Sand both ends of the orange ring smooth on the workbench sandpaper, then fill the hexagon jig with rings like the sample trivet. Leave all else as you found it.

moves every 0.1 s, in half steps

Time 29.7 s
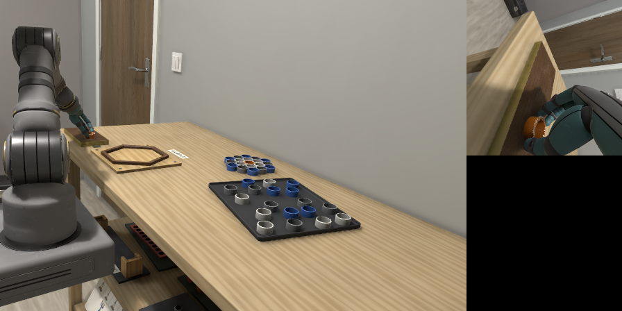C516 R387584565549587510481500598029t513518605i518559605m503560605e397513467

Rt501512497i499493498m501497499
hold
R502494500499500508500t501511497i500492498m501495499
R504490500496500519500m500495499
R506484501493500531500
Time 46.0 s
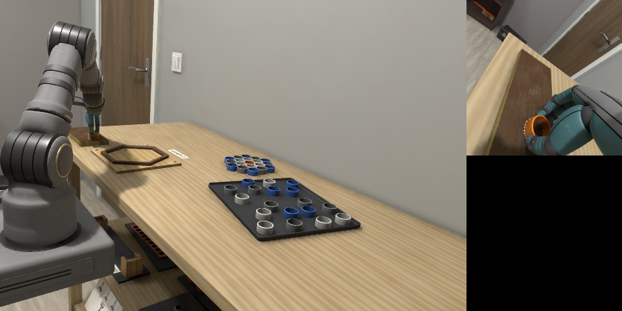C516 R392585564500600501481499598026t513521604i518559605m503559605e415510467

R431508562
R433508584
R455510586
R489508558
R526508519
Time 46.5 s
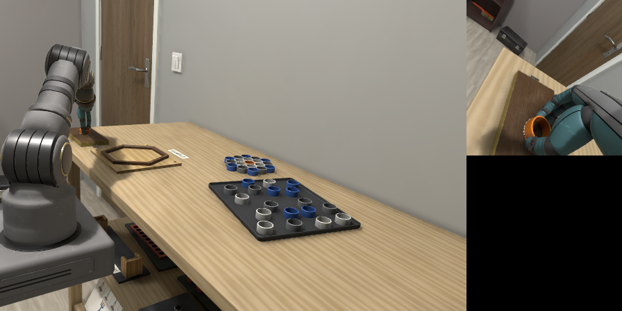C516 R380585578500600500481500598026t512520604i518558605m503558605e408523479

R555508474
R575508433
R570508411
R552508409
R517508436
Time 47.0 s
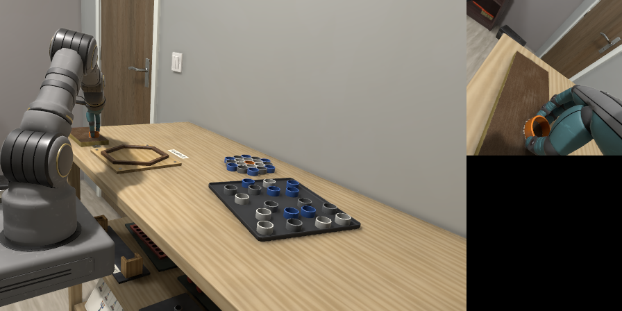C516 R392585567500600501481499598026t513520604i518558605m503558605e415512469

R481508474
R450508520
R431508562
R435508584
R455510586
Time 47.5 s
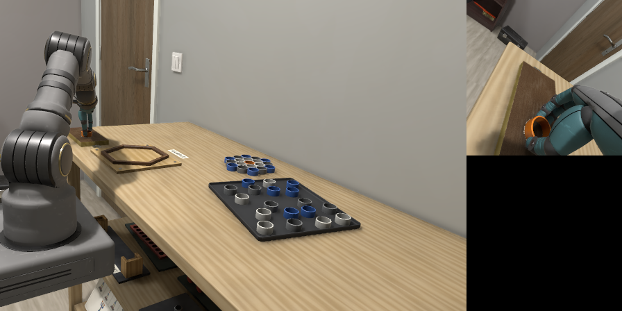C516 R383585572500600500481500598026t512520604i518558605m503558605e410517474

R489508558
R524508519
R555508474
R575508433
R572508411
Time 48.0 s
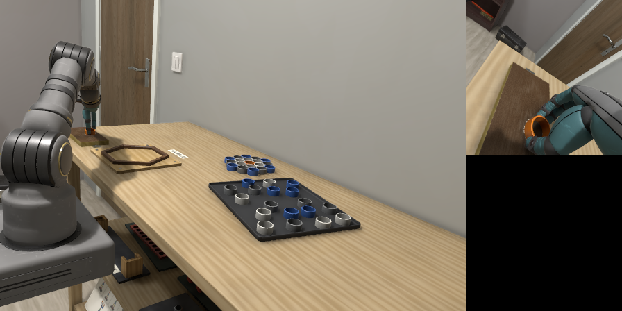C516 R387585575500600500481500598026t513520604i518558605m503558605e412518476

R552508407
R517508436
R481508474
R450508522
R431508562
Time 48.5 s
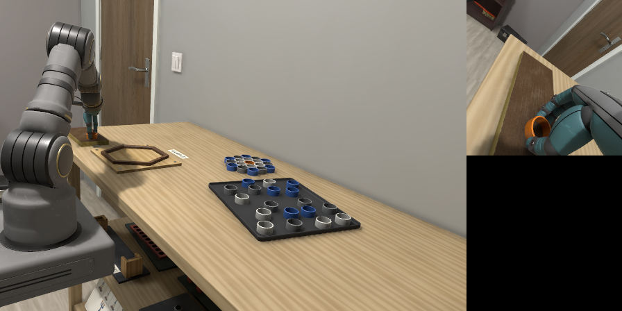C516 R389585565500600500481500598026t512520604i518558605m503558605e414511468

R433508584t504524493
R453510584
R489508558
R526508519
R555508474
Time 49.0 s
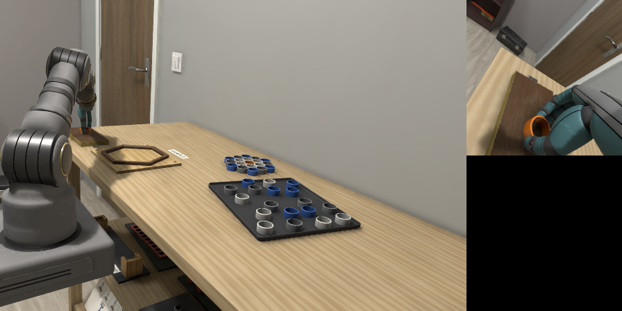C516 R381585579500600500481500598025t514519604i518558605m503557605e409524479

R575508433
R572508411
R552508409t500523492i499484495
R517508436
R481508474
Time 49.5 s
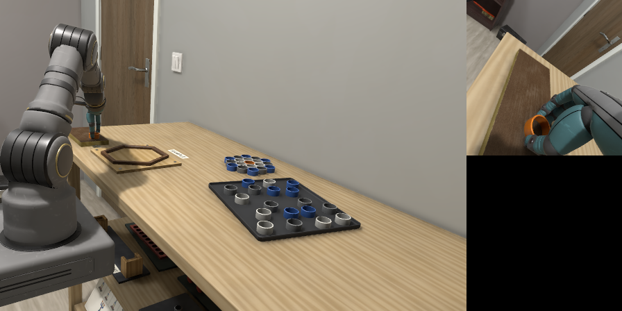C516 R392585564500600501481499598025t514521604i518559605m503559605e416510467

R450508522
R431508562
R433508584
R455508584
R489508558
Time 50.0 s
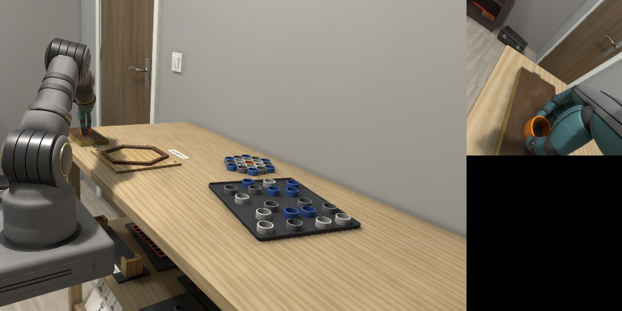C516 R381585576500600500481500598026t513520604i518558605m503558605e409520477

R526508519
R555508474
R575508433
R570508411
R552508409
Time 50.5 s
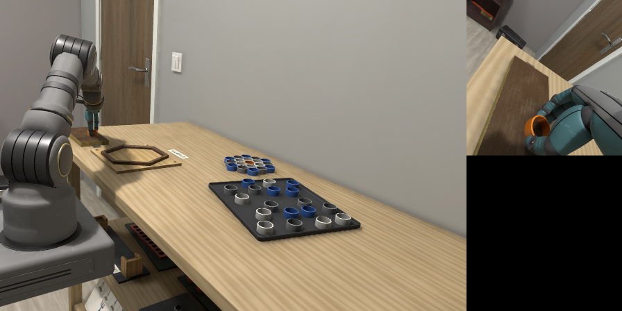C516 R390585571500600501481499598025t513520604i518558605m503558605e414515472

R517508436
R481508474
R464508502
R471508507
hold
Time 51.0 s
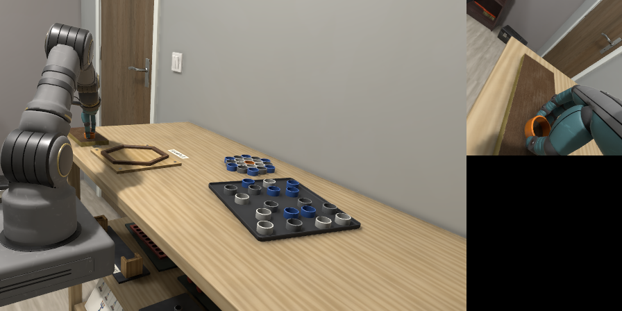C516 R388585565500600500481500598025t513520604i518558605m503559605e414511468

hold
hold
R502484500
R504470498
R515458494500502500500
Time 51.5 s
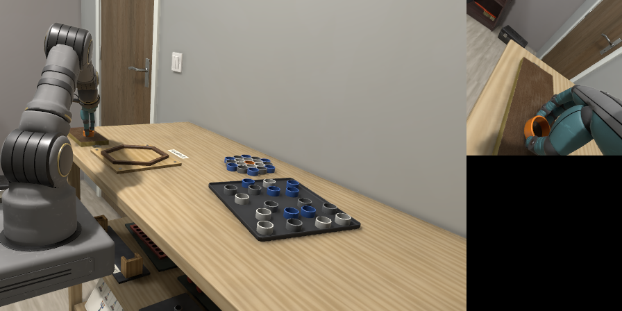C516 R388582565500600500481500598026t513520604i518558605m503559605e414511468

R533460488500504500500
R558466483500512500500
R582474478500516500500
R603486472500520500500
R615500469500522500500
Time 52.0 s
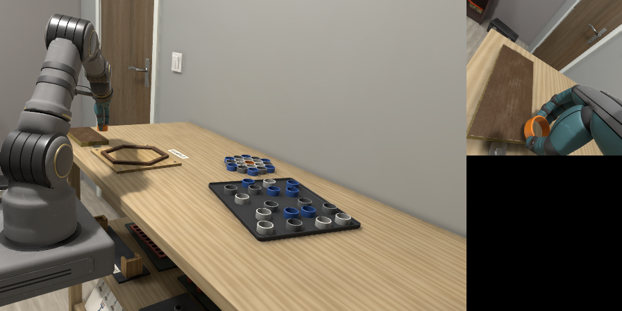C516 R403576561500600500491500600026t513520604i518558605m503559605e417506462

R611514471500522500500
R600524474500522500500
R576526479500518500500
R554522484500514500500
R531514490500508500500
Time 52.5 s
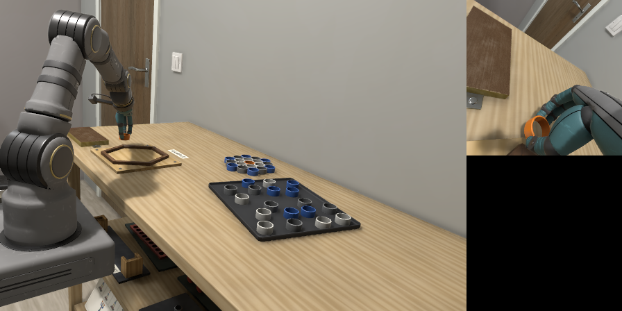C516 R421581556500600500505500600026t513520604i518558605m503559605e421504457

hold
hold
hold
hold
B499496500
B498484500
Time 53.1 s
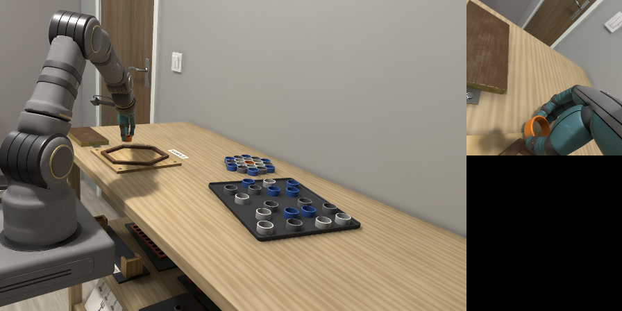C516 R422582555500600500506500600026t513520604i518558605m503559605e421504457

B496467500
B494453500
B493448500
B493451500
B495462500
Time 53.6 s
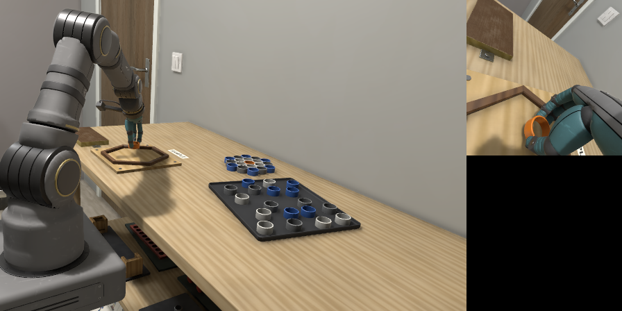C516 R434581535500600500506500600026t513520604i518558605m503559605e432504439

B497479500
hold
hold
hold
hold
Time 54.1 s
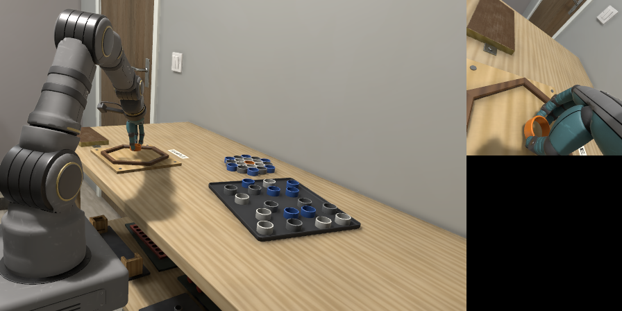C516 R435582533500600500506500600026t513520604i518558605m503559605e434504434

hold
hold
R502508500
R502518500
R502524500
R502522500t502517496i499488497m501494498
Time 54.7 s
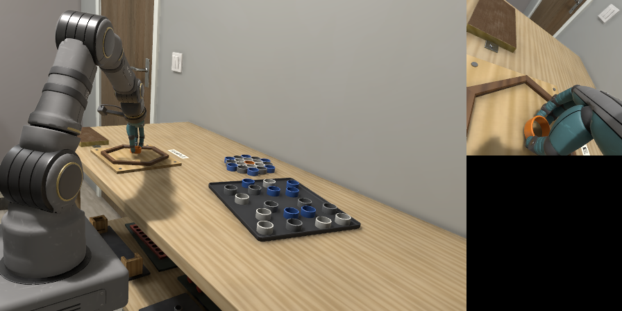C516 R435584533500600500506500600026t513520604i518558605m503559605e435504435

R502514500t501506499i499496499m500498499
R502508500t500499500i500501500m500501500
Rt500499500m500502500
Rt500499500i500502500m500502500
Rt500498500i500502500m500503500
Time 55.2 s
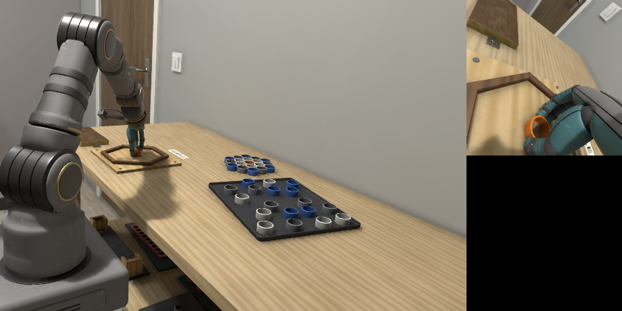C516 R435586533500600500506500600030t513518604i518560605m503561605e435505436

Rt500494500i500506500m500505500
Ri500506500m500505500
Rt500496500i500504500
hold
Ri499500500
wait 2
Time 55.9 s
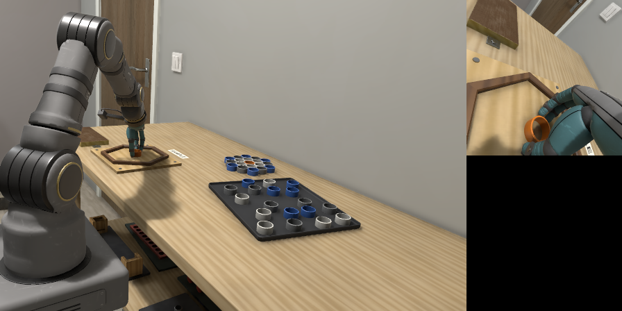C516 R435586533500600500506500600041t513512604i518566605m503566605e435505436

R502484498
R504468498
R515458492500506500500
R531462486500512500500t500503500i500497500m500497500
R558472475500520500500t500509500i500492500m500492500
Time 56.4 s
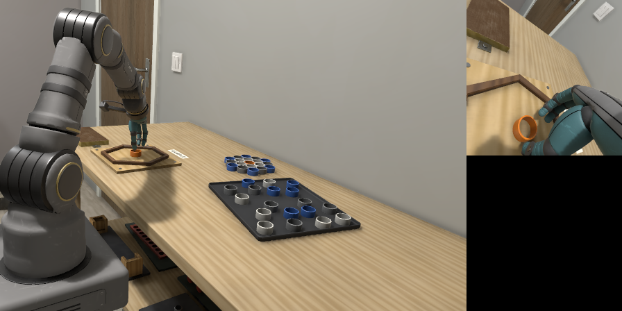C516 R438580532500600500510500600039t513513604i517565605m503565605e434503433

R582480464500524500500t500512500i500488500m500488500
R605486454500528500500t500511500i500488500m500488500
R617488448500530500500t500501500i500498500m500499500
R623492448500530500500t501509498i500494498m500497499
R625494447500530500500t500503500i500497500m500497500
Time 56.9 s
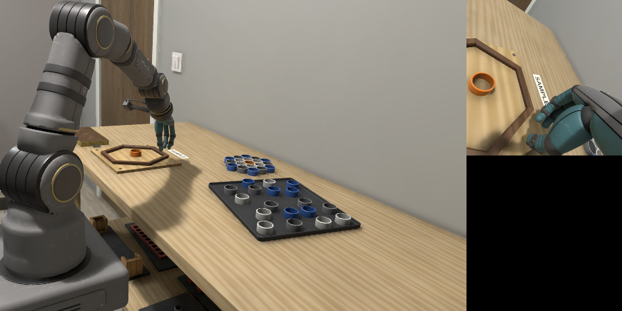C516 R461577522500600500531500595016t513525604i517553605m503555605e436500426

R625498445500528500500
R627500445500530500500i500501500m500500501
R625502445500530500500t500510497i500494498m500497499
R625504445500530500500t500501500i501500500m500499500
R625506445500528500500t500504499i500497500m500498499
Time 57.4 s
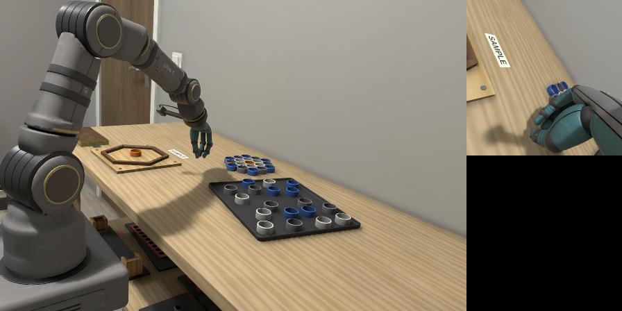C516 R488578510500600501551500586007t513531603i518549605m503551605e441500423

R625508445498528500500t500496501i500502501m500501500
R625510445498530500500
R623512448500530500500
R615514451500530498500i500501500
R602516456500528498500
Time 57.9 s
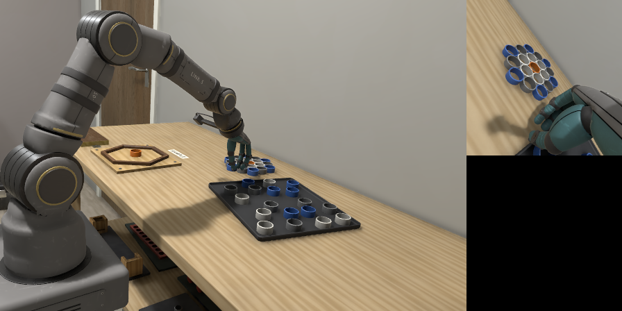C516 R515580499500600500569500573011t513528604i518551605m503552605e448503425

R577514467500524498500
R554512476500520500500
R529506487
hold
hold
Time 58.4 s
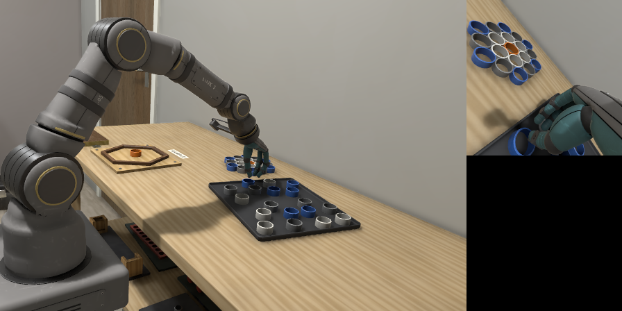C516 R524582495500600500576500565011t513528604i518551605m503552605e452505427

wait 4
R500500502
hold
hold
hold
R500506498
R498514498
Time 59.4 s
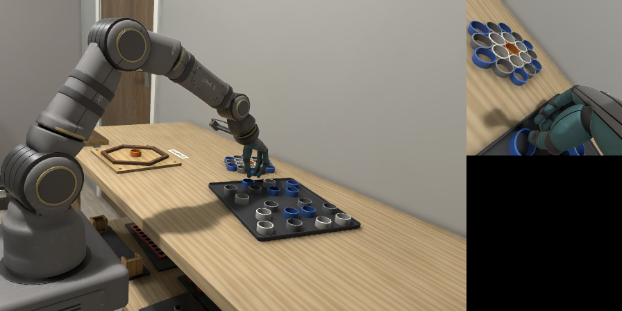C516 R523583495500600500576500565011t513528604i518551605m503552605e452505427

R498520498
R500520500t500501500i500498500m500498500
R502516500t500504500i500496500m500496500
R502512500m500496500
R500508498i500496500m500495500
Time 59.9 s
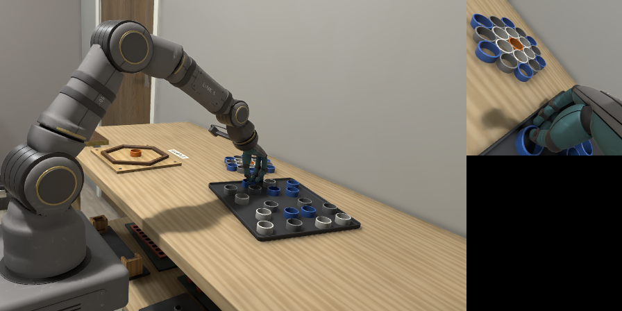C516 R523586495500600500576500565004t513531604i518547605m503548605e453506428

R500504498t500503500i500496500m500495500
Rt500503500i500496500m500495500
R502496500t499503500i500496500m500496500
R500484500t499504500
R498470500t500502499i500498499m500500499
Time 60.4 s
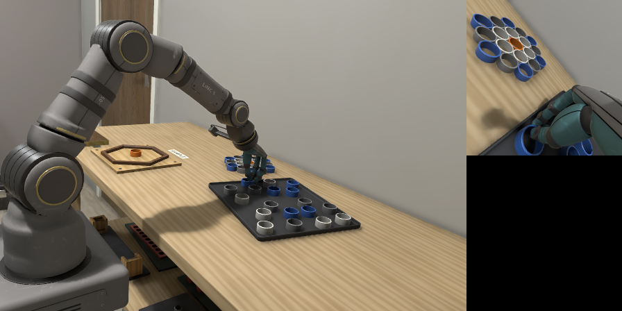C516 R523586495500600500576500565000t513533605i518544606m503543605e453506428

R486460504502496500500t501506498i499496498m500499499
R471462507502488500500t501508496i499495497m500498498
R441470515502480500500t501508497
R416476522502474500500t501508497i500494498m500497499
R391482531502470500500
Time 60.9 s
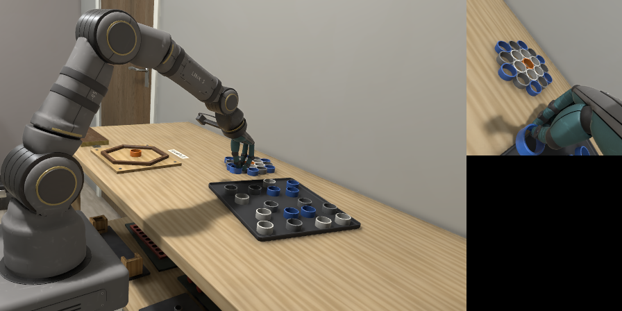C516 R512579498500600501568499573000t513534604i518544605m503543605e448502424

R377486534502468500500
R371490535502468500500
R369490535502470500500
R369492535502470500500
R369496535502470500500
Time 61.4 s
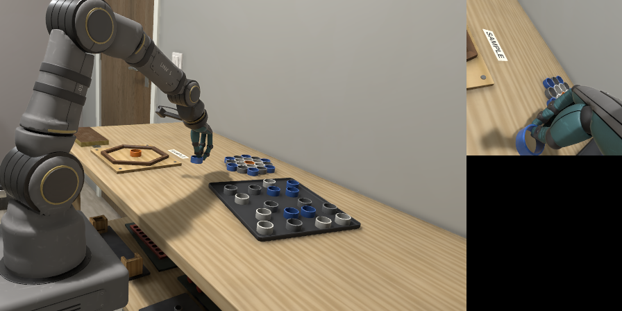C516 R484577506501600503549497587000t513534604i518543605m503542605e439498419

R369498535502468500500
R369500537502468502500
R369502535502468502500
R369504537502468502500
R369508535504470500500
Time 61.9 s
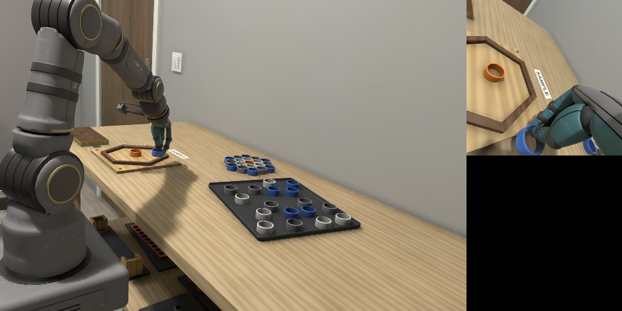C516 R455577514500600505527496596000t513534604i518543605m503542605e434497417

R371510535502470500500
R381512532502470500500
R395510530502470502500
R420510523502472502500
R446508516502478502500
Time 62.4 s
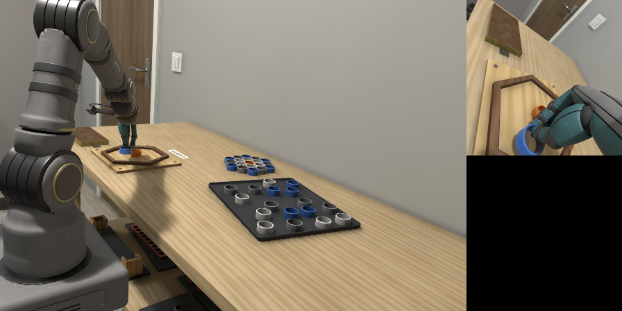C516 R431579520499600506505494600000t513534604i518543605m503542605e432498421

R471506507
R488502501502494500500
hold
hold
hold
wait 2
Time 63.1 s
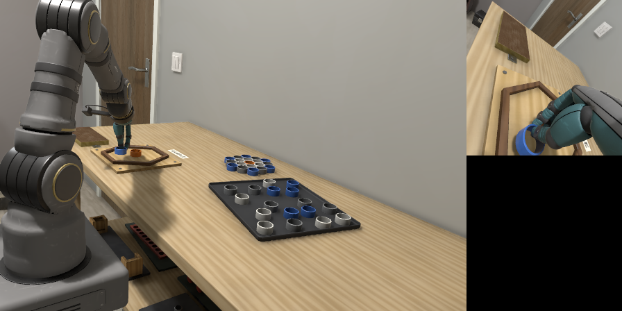C516 R428580521499600507501493600000t513534604i518543605m503542605e432498422

R504500500
hold
hold
hold
R502502498504500502500t502508498i499493497
R504506496506500503500
